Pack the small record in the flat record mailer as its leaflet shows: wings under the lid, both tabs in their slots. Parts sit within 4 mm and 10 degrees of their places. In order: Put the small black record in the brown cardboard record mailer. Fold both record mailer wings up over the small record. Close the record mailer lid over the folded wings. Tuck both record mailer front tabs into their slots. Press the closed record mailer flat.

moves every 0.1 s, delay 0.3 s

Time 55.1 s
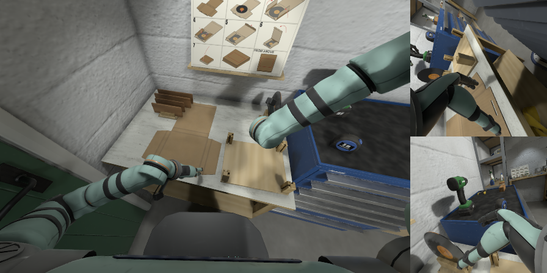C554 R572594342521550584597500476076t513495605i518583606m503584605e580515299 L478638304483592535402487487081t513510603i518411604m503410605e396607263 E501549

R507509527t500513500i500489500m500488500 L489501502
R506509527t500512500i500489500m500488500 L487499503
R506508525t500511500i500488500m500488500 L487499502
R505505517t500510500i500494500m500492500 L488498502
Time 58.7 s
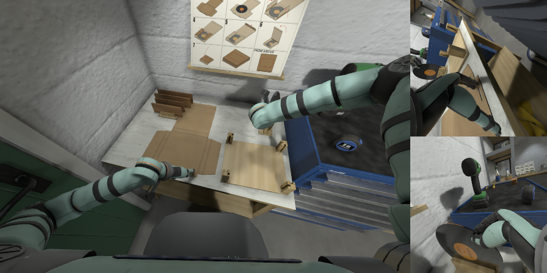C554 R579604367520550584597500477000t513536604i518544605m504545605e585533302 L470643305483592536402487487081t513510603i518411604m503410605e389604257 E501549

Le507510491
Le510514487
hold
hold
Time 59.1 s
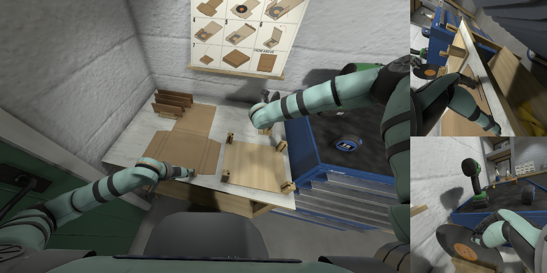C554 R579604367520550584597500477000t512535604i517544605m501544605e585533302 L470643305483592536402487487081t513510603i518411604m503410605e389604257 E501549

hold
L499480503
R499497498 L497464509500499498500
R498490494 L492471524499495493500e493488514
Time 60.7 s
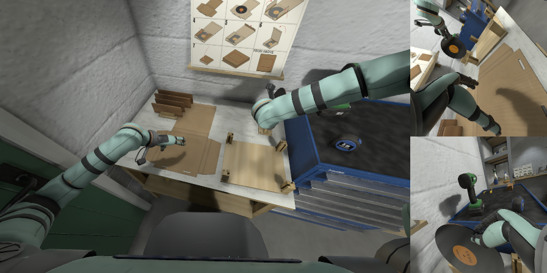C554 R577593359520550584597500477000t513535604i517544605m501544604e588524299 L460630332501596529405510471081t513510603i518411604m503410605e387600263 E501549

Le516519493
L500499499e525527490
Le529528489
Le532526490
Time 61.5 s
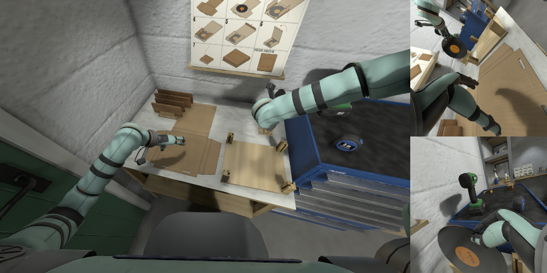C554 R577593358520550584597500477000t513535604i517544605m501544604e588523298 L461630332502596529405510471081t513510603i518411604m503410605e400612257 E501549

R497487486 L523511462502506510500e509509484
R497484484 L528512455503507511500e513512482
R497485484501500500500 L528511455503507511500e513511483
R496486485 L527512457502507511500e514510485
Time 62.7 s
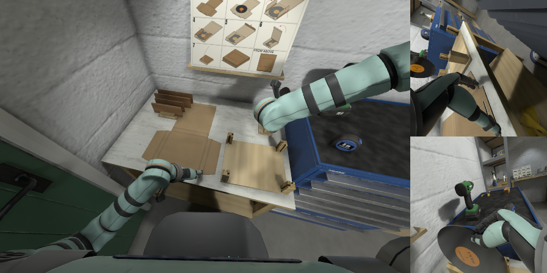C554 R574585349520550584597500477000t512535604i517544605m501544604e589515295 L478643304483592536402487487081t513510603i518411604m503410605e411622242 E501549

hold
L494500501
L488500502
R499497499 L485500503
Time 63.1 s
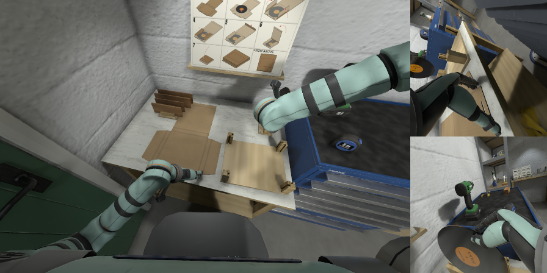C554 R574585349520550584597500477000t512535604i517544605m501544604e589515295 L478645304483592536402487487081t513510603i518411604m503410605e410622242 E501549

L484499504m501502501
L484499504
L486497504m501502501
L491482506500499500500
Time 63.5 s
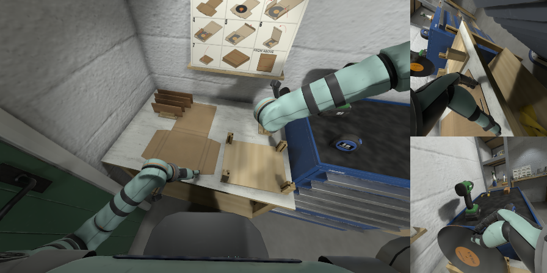C554 R574584349520550584597500477000t512535604i517544605m501544604e588515295 L474645305484592536402487487081t513510603i518410604m503409605e407620241 E501549

L495468511500498498500e498496519
L492473525499495493500e499495520
L487484539498492489500e497494520
L484490545498491488500e498493520
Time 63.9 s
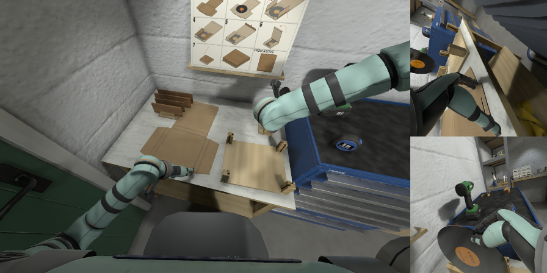C554 R574584349520550584597500477000t512535604i517544605m501544604e589515294 L469641307483592536402487487081t513510603i518410604m504411606e403618243 E501549

L483491546498492488500e500494519
L482490545498492488500m499499499e502494520
L482490545498491488500e504494521
L483491545499491488500e506494522
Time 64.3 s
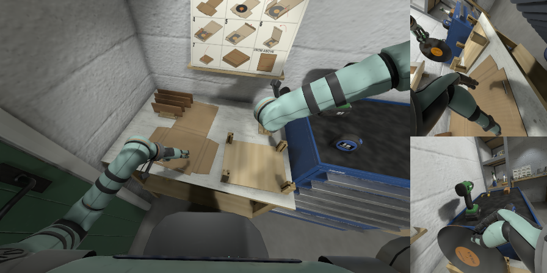C554 R574584349520550584597500477000t512535604i517544605m501544604e589515294 L464633322493595532403501477081t513510603i518411604m504411606e402615252 E501549

L483491545499491488500e508493523
L483491546498491488500
L484492542499491489500
L490495525500494493500
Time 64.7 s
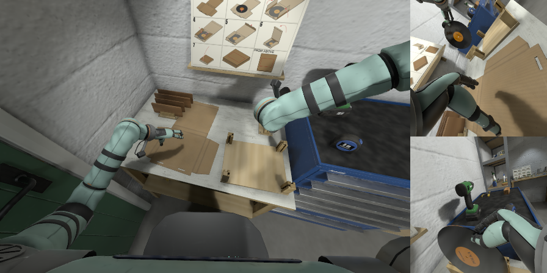C554 R574584349520550584597500477000t512535604i517544605m501544604e589515294 L457630343507596528408517465081t513510603i518411604m503410605e403612261 E501549

hold
hold
hold
hold
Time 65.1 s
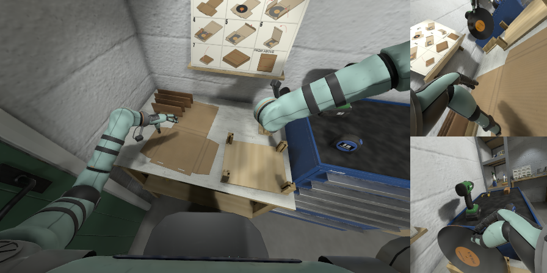C554 R574584349520550584597500477000t512535604i517544605m501544604e589515294 L451627359519594526416530454081t513510603i518411604m503410605e406609270 E501549

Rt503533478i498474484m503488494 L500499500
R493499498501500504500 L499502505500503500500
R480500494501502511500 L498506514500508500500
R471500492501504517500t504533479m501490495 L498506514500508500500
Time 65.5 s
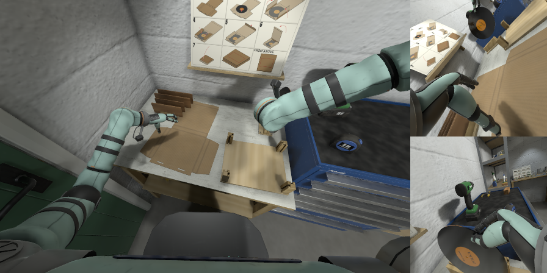C554 R574584349520550584597500477000t512535604i517544605m501544604e589515294 L451627360519594527417530454081t513510603i518411604m503410605e406609270 E501549

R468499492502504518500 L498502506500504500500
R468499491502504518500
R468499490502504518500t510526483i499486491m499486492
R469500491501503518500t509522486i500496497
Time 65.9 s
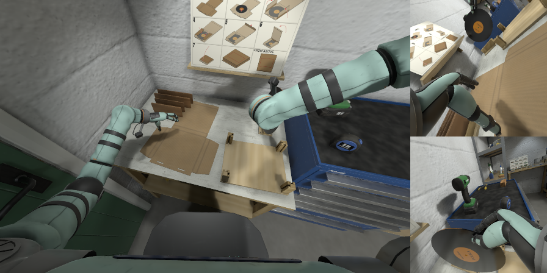C554 R566585347515552584595515474000t511535603i517543605m504545605e587514295 L450630364522594525413530461081t513510603i518411604m503410605e408606276 E501549

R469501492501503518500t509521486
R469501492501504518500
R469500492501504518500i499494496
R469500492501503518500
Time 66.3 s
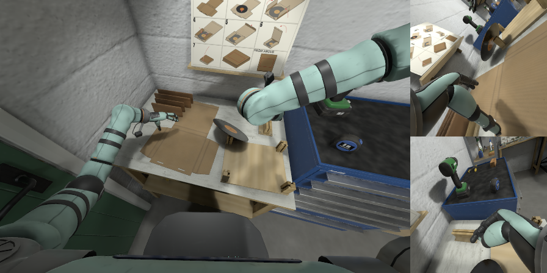C554 R552585344506552585586541469000t508546599i516528597m506549607e583513296 L450630365522594525413530462081t513510603i518411604m503410605e408606276 E501549

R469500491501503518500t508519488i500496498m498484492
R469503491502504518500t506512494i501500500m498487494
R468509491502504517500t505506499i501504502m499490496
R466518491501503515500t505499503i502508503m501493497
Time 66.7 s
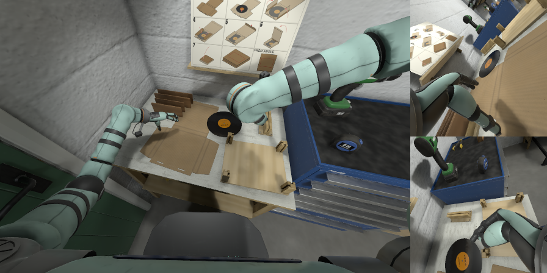C554 R537586341497551586570563465000t508546599i516529598m506549607e580513297 L450630365522594525413530462081t513510603i518411604m503410605e408606276 E501549

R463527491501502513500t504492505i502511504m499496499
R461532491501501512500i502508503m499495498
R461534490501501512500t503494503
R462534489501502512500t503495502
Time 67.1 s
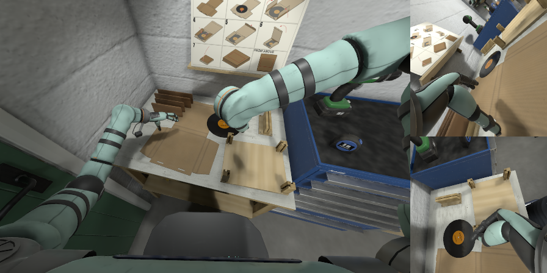C554 R522591337490547588550579463000t508545601i517533600m504549607e575517301 L450630365522594525413530462081t513510603i518411604m503410605e408606276 E501549

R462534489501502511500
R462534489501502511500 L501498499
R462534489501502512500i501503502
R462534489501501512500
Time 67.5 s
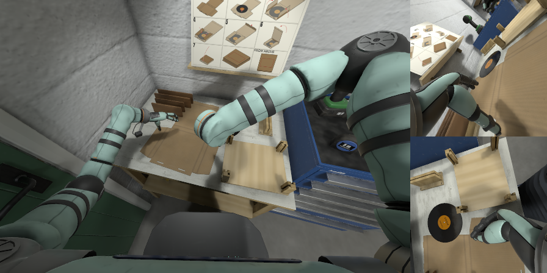C554 R505606333485544589534587463000t509543603i518538601m503548607e562530307 L450630364522594525413530462081t513510603i518411604m503410605e408606276 E501549

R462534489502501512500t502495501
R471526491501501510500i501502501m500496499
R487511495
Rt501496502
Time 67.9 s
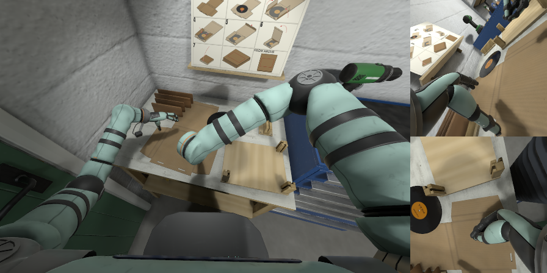C554 R487621329482540590517591463000t509542603i518538602m503548607e550546309 L450630365522594525413530462081t513510603i518411604m503410605e408606276 E501549

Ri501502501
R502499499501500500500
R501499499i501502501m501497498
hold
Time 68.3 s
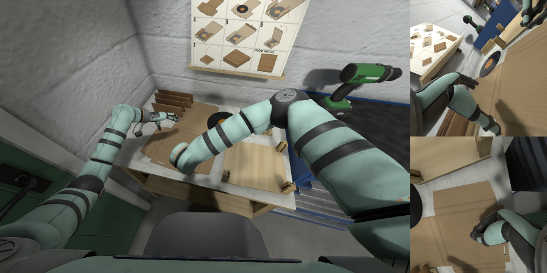C554 R479628327480538590509593463000t509541603i519538602m502546607e545554308 L450630365522594525413530462081t513510603i518411604m503410605e408606276 E501549

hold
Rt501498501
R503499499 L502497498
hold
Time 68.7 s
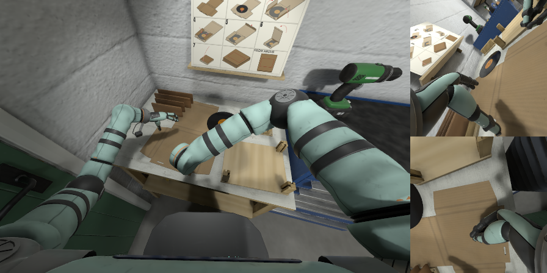C554 R479628327480537591509593464000t510541604i519539603m503546607e545554308 L450630365522594525413530462081t513510603i518411604m503410605e408606276 E501549

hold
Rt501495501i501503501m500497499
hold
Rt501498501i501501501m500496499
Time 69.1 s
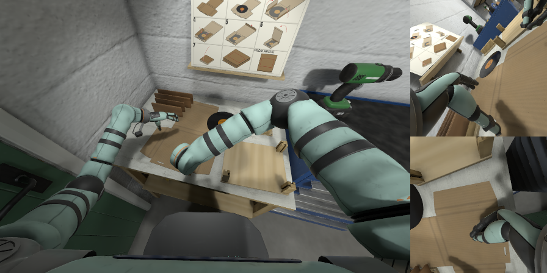C554 R479628327480537591509593464000t510541604i519539603m503547607e545554308 L450629364522594525413530462081t513510603i518411604m503410605e408606276 E501549

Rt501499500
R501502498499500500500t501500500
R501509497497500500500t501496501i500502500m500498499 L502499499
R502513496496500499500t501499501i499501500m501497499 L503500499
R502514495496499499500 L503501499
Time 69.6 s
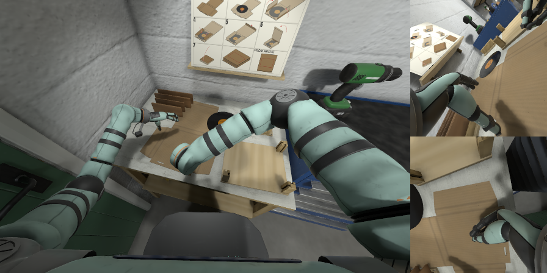C554 R479628327480537591509593464000t510540604i520540604m502545607e545554308 L451629364522594525413530462081t513510603i518411604m503410605e408606276 E501549

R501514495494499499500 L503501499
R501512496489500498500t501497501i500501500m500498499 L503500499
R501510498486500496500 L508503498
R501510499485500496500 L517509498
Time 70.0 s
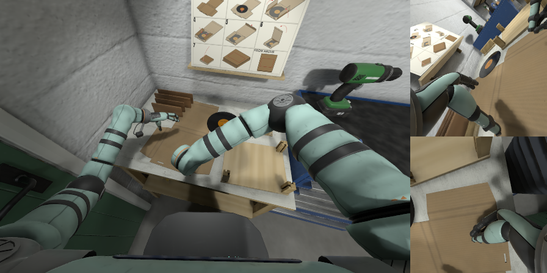C554 R480634326480542588510591459000t510539605i520541604m503545607e545558308 L451630364522594525413530462081t513510603i518411604m503410605e409606276 E501549

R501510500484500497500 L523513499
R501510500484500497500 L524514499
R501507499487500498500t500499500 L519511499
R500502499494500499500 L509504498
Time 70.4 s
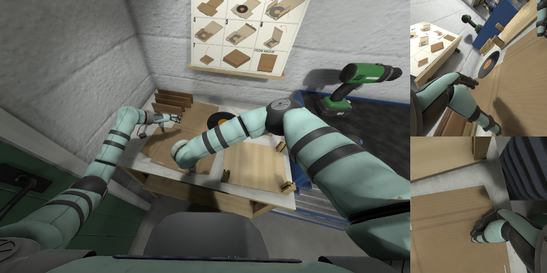C554 R480640325482559579514580442000t510537605i520542604m503544607e544560307 L455633364522594525413530462081t513510603i518411604m503410605e411607276 E501549

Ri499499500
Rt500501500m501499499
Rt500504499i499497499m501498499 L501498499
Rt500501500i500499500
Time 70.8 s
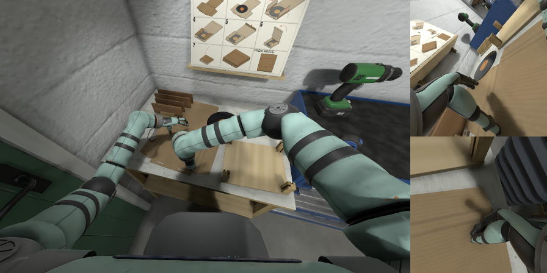C554 R480644324485573566517568429000t510536605i520542604m503543607e543563306 L462638364522594525413530462081t513510603i518411604m503410605e415609276 E501549

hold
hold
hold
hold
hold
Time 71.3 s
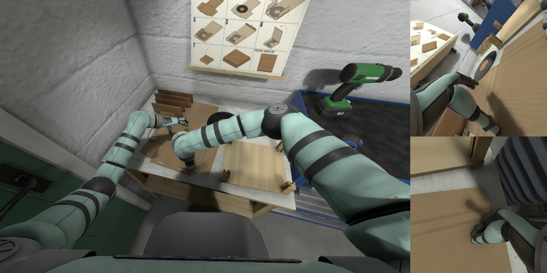C554 R480644324485573567517568429000t510535606i519541604m504543606e544563307 L462638364522594525413530462081t513510603i518411604m503410605e415609276 E501549

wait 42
R505484503498507503500t500499500m500499499 L485499492497495503500
R510470508496515505500t500489501i501508501m500510502 L469500486494491506500e483502487
R511473510495517506500t499469500i502527503m500527503 L465501483493490507500
R511483511495517506500t501457497i501543500m500542500 L465501483492489507500
R510491511495517506500t501464496i500537498m500533498 L465501484492489507500
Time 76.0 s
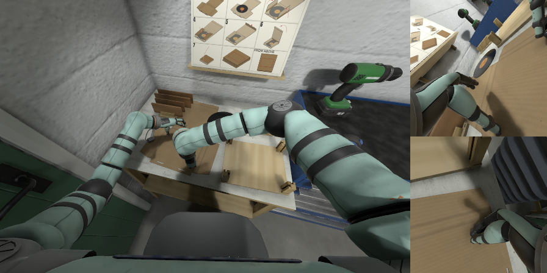C554 R481640326488574566509567427000t510535606i519541604m504543606e545561307 L457638362518596523414526456081t513510603i518411604m503410605e413609274 E501549

R510496512495516507500i497521497 L465501484493490507500
R511497512495516507500t501491498i497508499m500510498 L465501484493490507500
R511497511495517507500i498503499 L467503485493490507500
R510497511495517507500i499503500m500504499 L480509490495494504500
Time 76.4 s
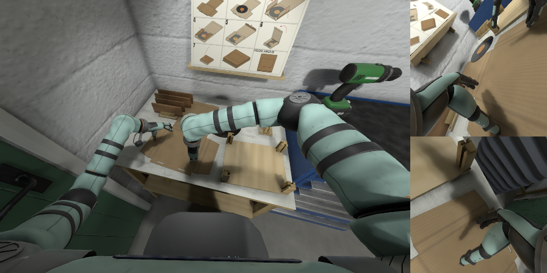C554 R486634331498578562483561422075t511494604i521582605m504582607e553557309 L441640355504599514421512440081t513510603i518411604m503410605e404609268 E501549

R511497511495516506500t501500500 L494514496e504505498
R511497512495516506500 L501512499e507506500
R511498512495517507500 L501506499e504503500
R511497512495517507500 L501501499
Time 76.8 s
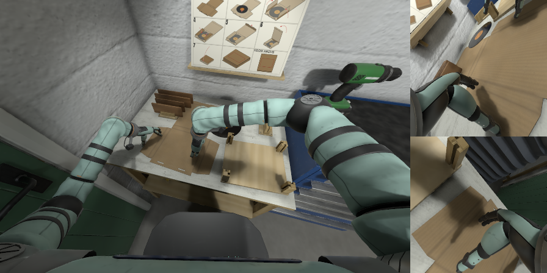C554 R490633336504583555458552426081t512489603i518589604m504589606e559559309 L429643350496600506427501431081t513510603i518411604m503410605e397608263 E501549

R510497511495516507500
R510498511495516506500 L501500499m501501501
R510498511495516506500
R511497512495517507500
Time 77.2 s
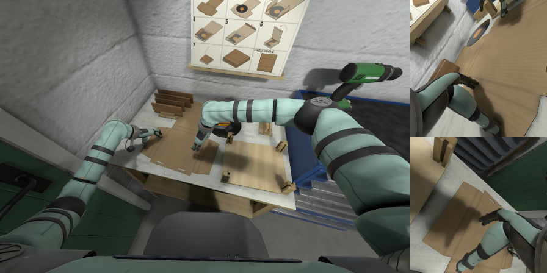C554 R495633342509588546435540436081t513489603i518589604m504590606e565560308 L429646350496600506427501431081t513510603i518411604m503410605e399609262 E501549

R511497512495517507500
R511497512495516506500
R511498511495516506500 Lm501502501
R511497511495517507500
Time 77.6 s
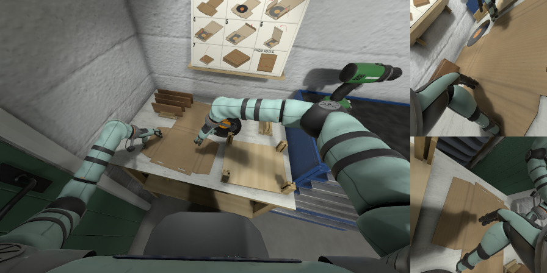C554 R499632347511593536417528452081t513489603i518589604m504590606e570562307 L429646350496600506427501431081t513510603i518411604m503410605e399609262 E501549

R512497512495517507500e508501498
R511498512495516506500
R511498512496516506500
R511497511496516507500
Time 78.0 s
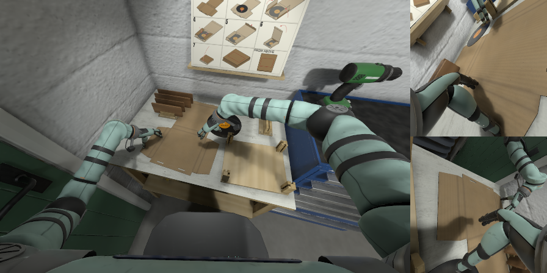C554 R504632352509596526405516474081t513489603i518589604m504590606e574564305 L429646350496600506427502431081t513510603i518411604m503410605e399609262 E501549

R511497511495517507500
R511497512495517506500
R511498512495516506500
R511498511495516507500
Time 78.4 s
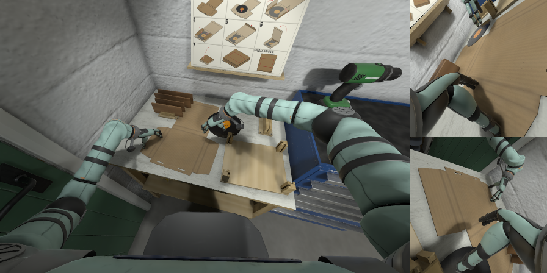C554 R508632357505599516400505498081t513489603i518589604m504590606e578564304 L429646350496600506427502431081t513511603i518411604m503410605e399609262 E501549

R511498511495517507500
R512500511496517506500
R513503511496517505500
R513506510497517502500e501498500
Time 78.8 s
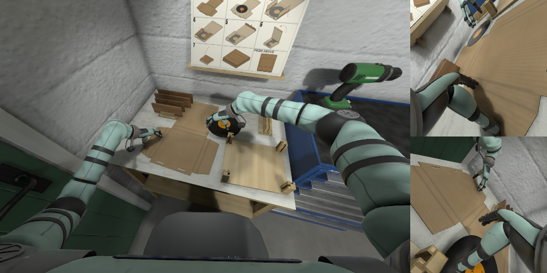C554 R513631363498600507403496523081t513489603i518589604m504590606e581566303 L429646350496600506427502431081t513511603i518411604m503410605e399609262 E501549

R514510510498518499500e499494502
R515512510499518498500e497494503 Lm501502500
R515514510499518498500
R515515510499518497500
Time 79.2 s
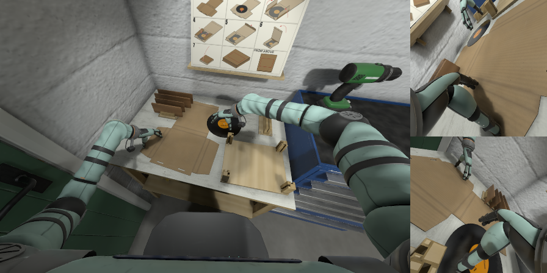C554 R518634368494600503413493548081t513489603i518589604m504590606e582566302 L429646350496600506428502431081t513511603i518411604m503410605e398609262 E501549

R514514509499517497500
R508507506499510499500 Lm502502501
R503501501500503499500
hold
